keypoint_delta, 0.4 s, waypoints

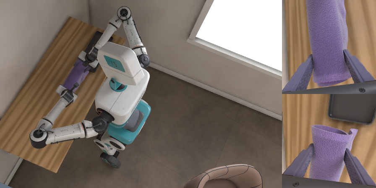R -221 1724 942, -43 90 7, 83 43 -36, 70. L -296 1728 771, -17 82 55, 83 42 -36, 69. Base. Camera 1863, 11 91 40, 99 -12 0

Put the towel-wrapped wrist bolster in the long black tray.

R519485585509504496492496503 L521485585490495503507504496 B500500500
